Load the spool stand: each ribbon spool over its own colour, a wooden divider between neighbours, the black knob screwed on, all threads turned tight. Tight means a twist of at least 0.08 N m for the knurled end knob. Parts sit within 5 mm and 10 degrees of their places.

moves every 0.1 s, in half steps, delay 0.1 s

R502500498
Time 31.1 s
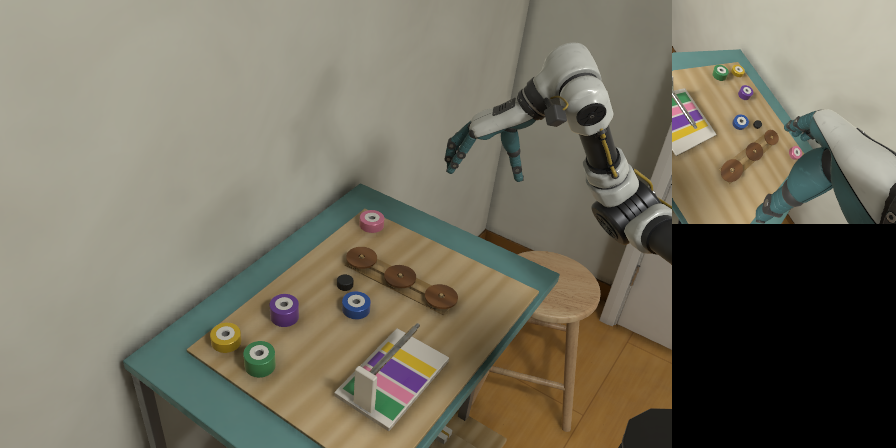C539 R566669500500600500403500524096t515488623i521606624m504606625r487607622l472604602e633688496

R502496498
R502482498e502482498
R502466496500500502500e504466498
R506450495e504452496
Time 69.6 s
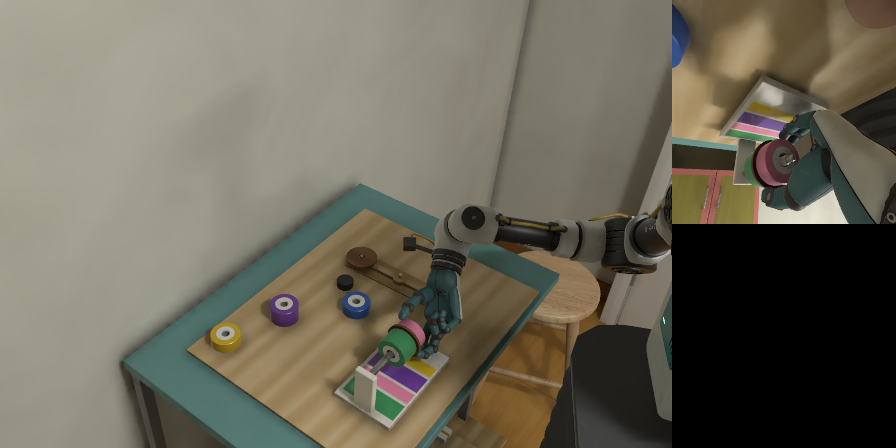C539 R535733462440499420532591474066t515506625i524587626m507587626r490540566l479539559e636704491

R514502517
R521500528504498498500
R524496536510494495500
R520490538524482499500
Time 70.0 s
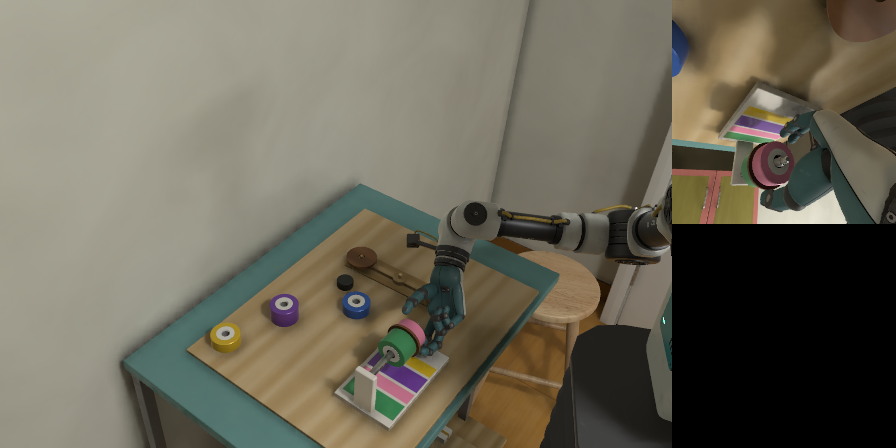C539 R538733466440500420533591475074t515502625i524592626m507592626r490540566l479539559e638701494

R516486541545468511500
R510486541563456522500
R506490540571450525500
R504494538573450525500
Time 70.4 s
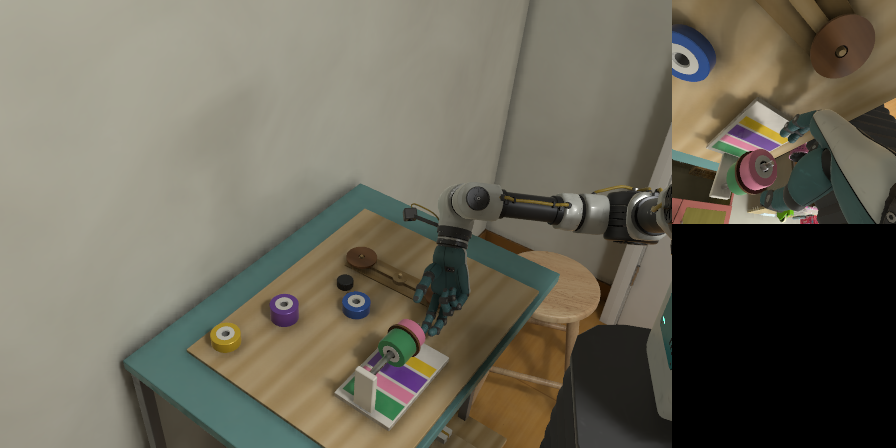C539 R543731475460526412525595516075t515502625i524592626m507592626r490540566l479539559e636695500

R504498536571454523500
R506500534569458521500
R507502531564464515500
R511502531559470510500
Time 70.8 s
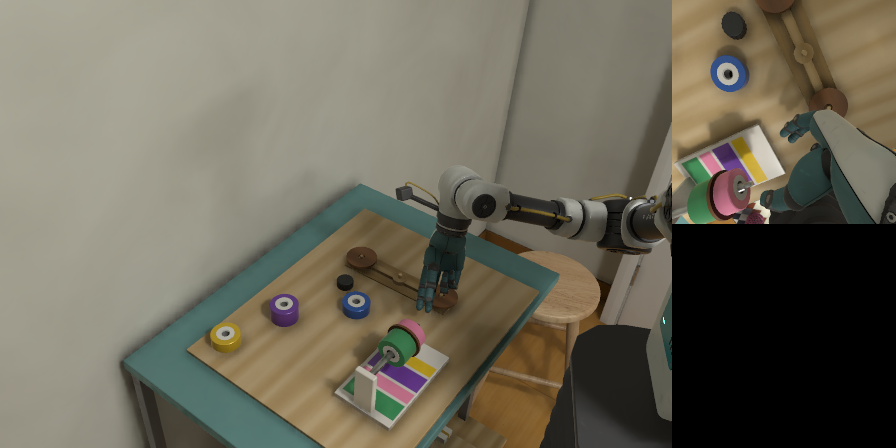C539 R545731484481563425498576565075t515502625i524592626m507592626r490540566l479539559e635701494

R511502531555476506500
R513502531551482503500
R517500530548488501500
R519500530546492497500
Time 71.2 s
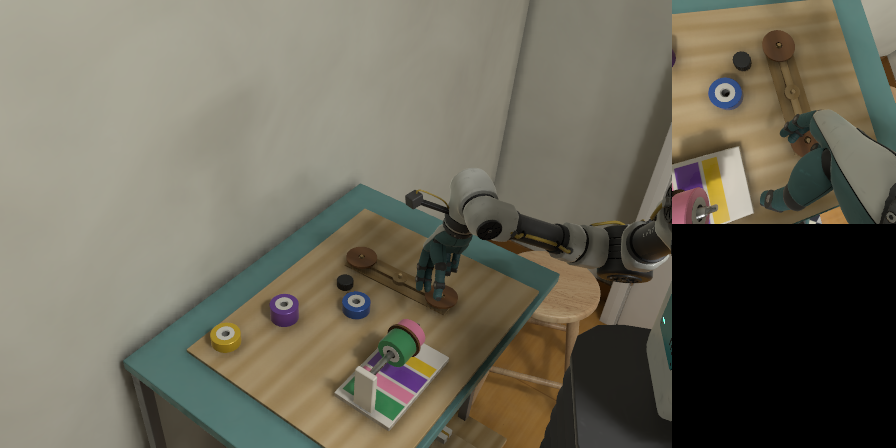C539 R548732491487584448484550585075t515502625i524592626m507592626r490540566l479539559e634708486

R519500530546496493500
R519502528543500491500
R521506524541504490500
R520516518537506488500
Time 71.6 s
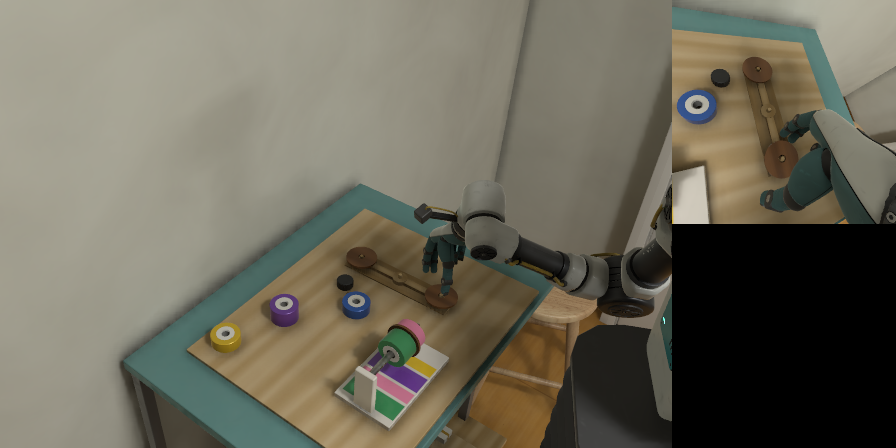C539 R553731500493598480482518597075t515502625i524592626m507592626r490540566l479539559e631718470

R515528512531508489500
R509536505521506490500
R504538500511502493500
R500530498
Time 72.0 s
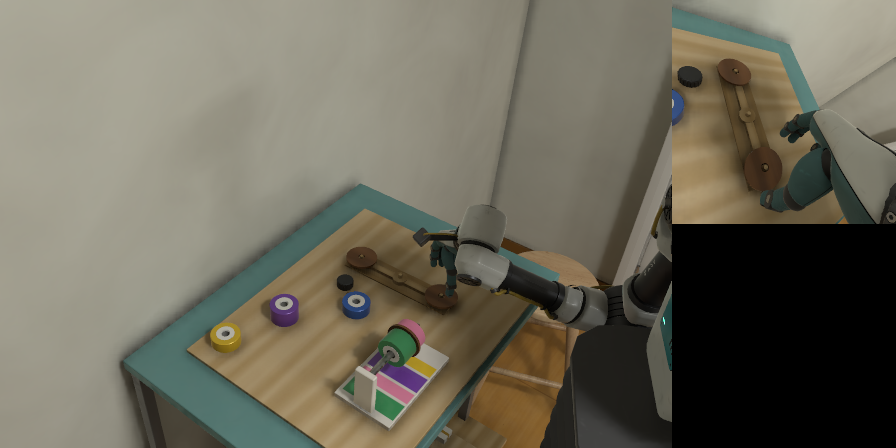C539 R556737503500600499487501599075t515502625i524592626m507592626r490540566l479539559e630722458

R500516498502500500500
hold
hold
R498502498
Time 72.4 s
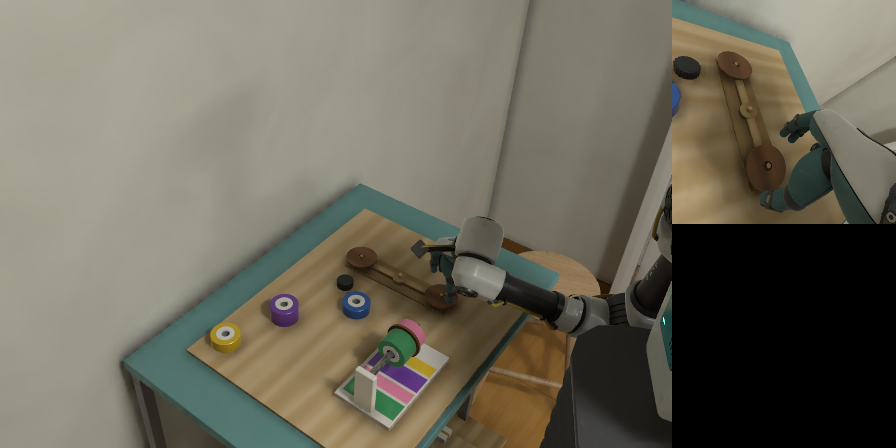C539 R556739503500600500487500599075t515502625i524592626m507592626r490540566l479539559e630722457

R498508498
R498518498
R500528498
R500534498
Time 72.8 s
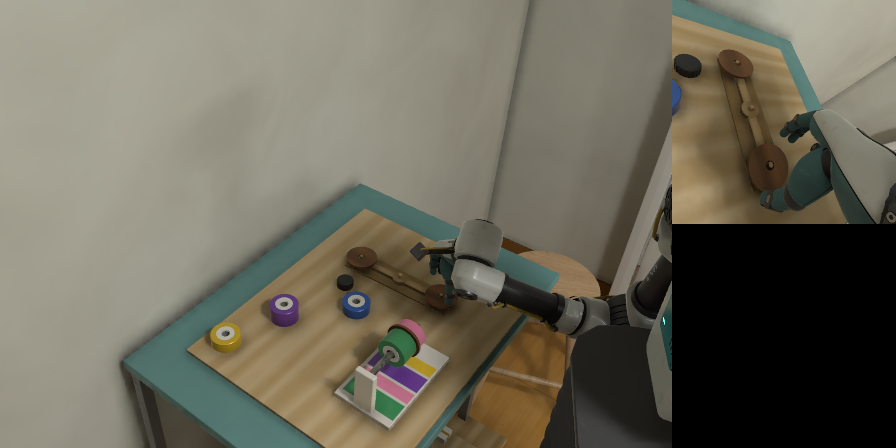C539 R556741503500600500487500599075t515502625i524592626m507592626r490540566l479539559e631722456

R500534498
R498528498
R498518498t500505500i500491500m500495500
R498510498
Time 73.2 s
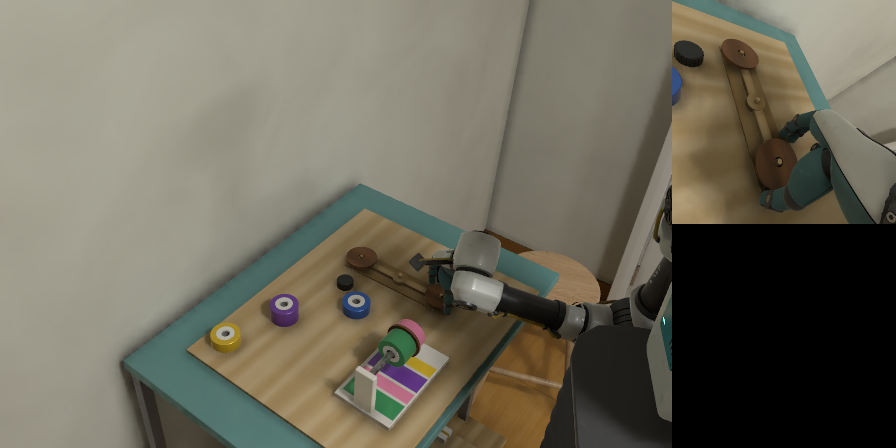C539 R556747503500600500487500599075t515502625i524592626m507592626r490540566l479539559e632723454

Ri500497500m500495500
Rt499504500i500498500m500495500
R500502498t500502500i500499500m500499500
Rt500507500i499496500m500497499r500500498l500501499
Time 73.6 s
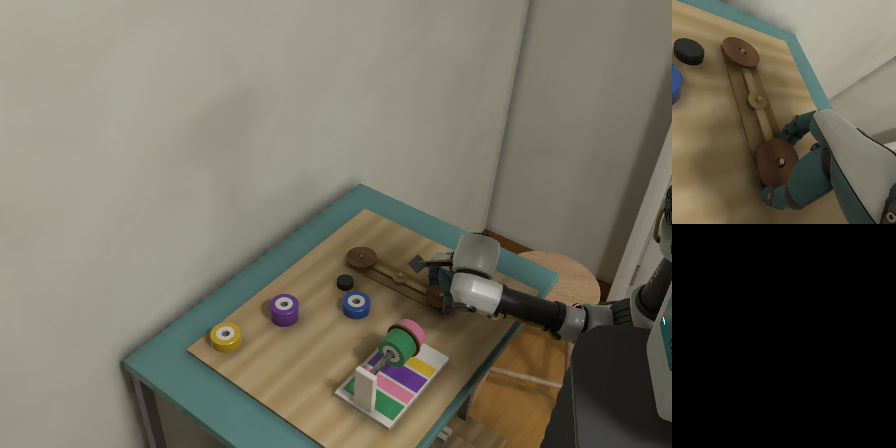C539 R556748503500600500487500599064t515507624i524585626m507586626r490540566l479539559e633723454

Rt501512500i499494500m499495499r500500497l501500497
Rt501512500l501500497
Rt501513499i500492499m500494499r500500497l501500497
R498500500t500513499r500500497
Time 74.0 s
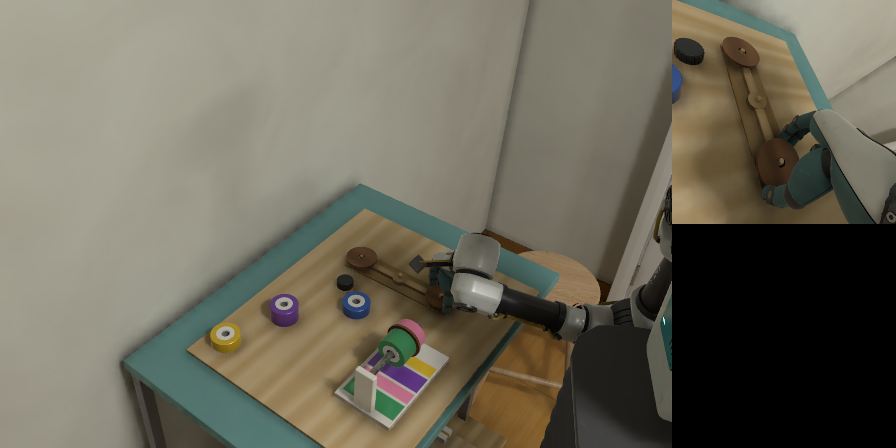C539 R556748503500600500487500599061t515508625i524584626m506585625r491540563l479539556e633723454

R498496500l500500498
R500488498r499500497l500500498
R500476498498500502500
R496466498492500503500i499493500r500501497l500501498
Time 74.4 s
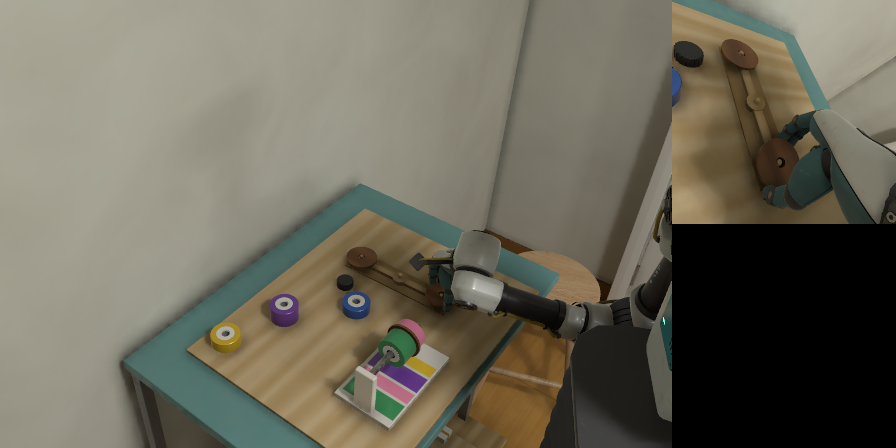C539 R556745503500600500487500599061t515508624i524584625m507585625r490540559l479539554e633722455

R490462497482500504500
R481464492472500505500
R474472487465502508500r499501499l500501499
R470480483461506508500
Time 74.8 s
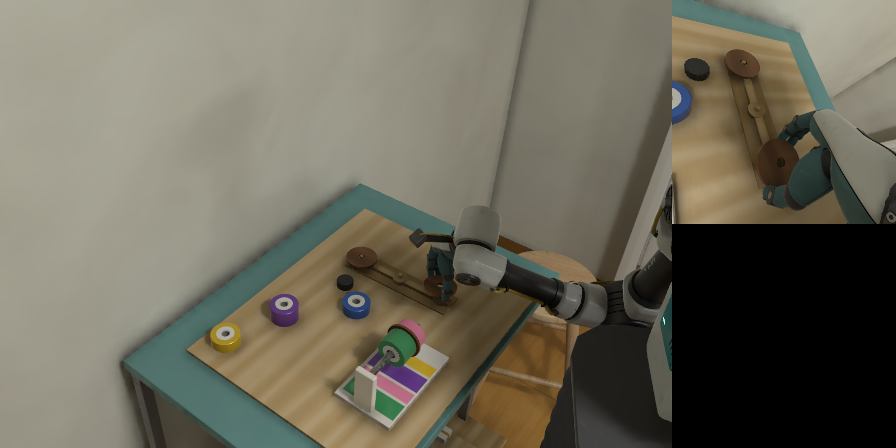C539 R553739502496599485487514598061t515508624i524584625m507585625r490541557l479540552e631720463

R472490483459508508500
R478498484459512510500t501513499r500501499l500501499
R484502482459518510500
R490504479457524509500
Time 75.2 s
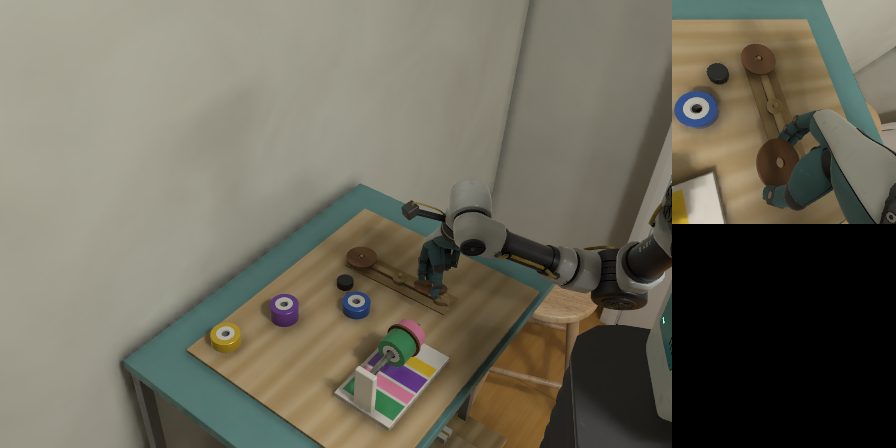C539 R548736498488590458492541591061t515508624i524584625m507585625r490542556l478542551e630714478

R493506475454532507500
R497504470450540503500
R500500466447548497500
R500494464443554492500
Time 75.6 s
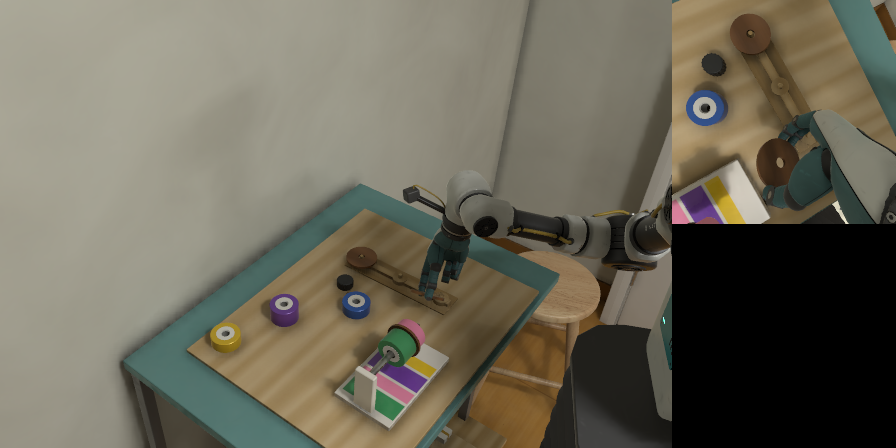C539 R546736492472572436510568572061t515508624i524584625m507585625r490542556l478542551e636703492

R498490460440558484500
R496490460438550480500
R494494460433532479500
R496502462432518485500
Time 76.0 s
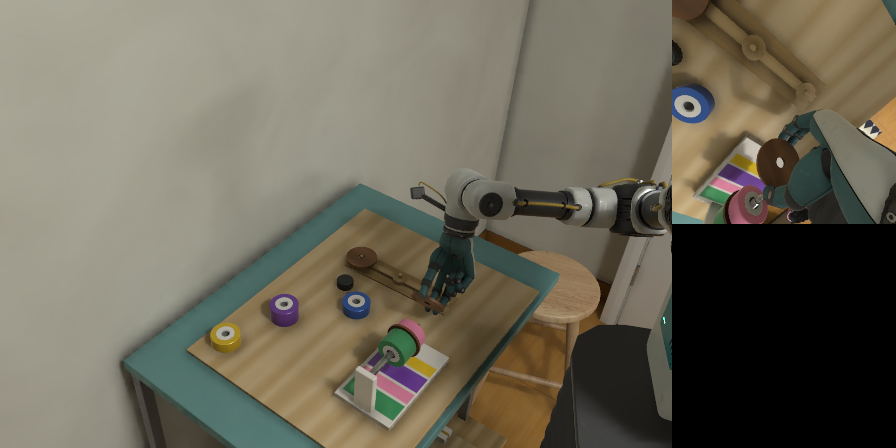C539 R546733483453546425539587530061t515508624i524584625m507585625r490542556l478542551e640692502

R500508464431514493500
R500512466436518501500
R495512470446522504500
R489510471462520504500
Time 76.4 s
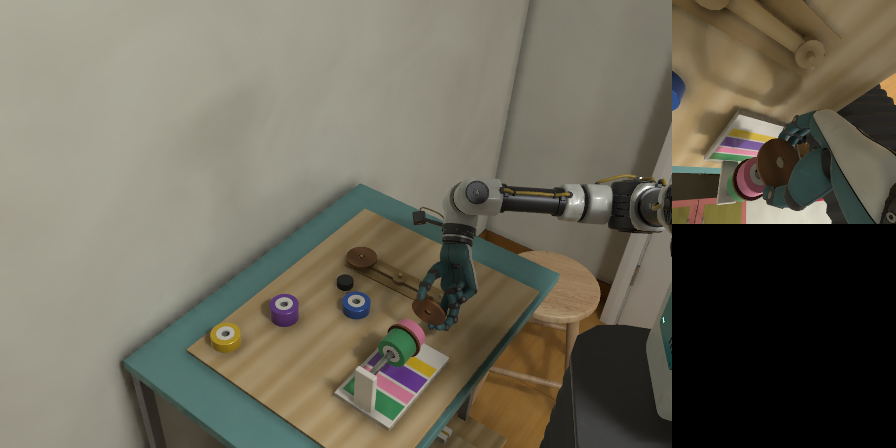C539 R545732476444511418543588482061t515508624i524584625m507585625r490542556l478542551e640691503

R483506472
R484504478496504502500
R489502487
hold
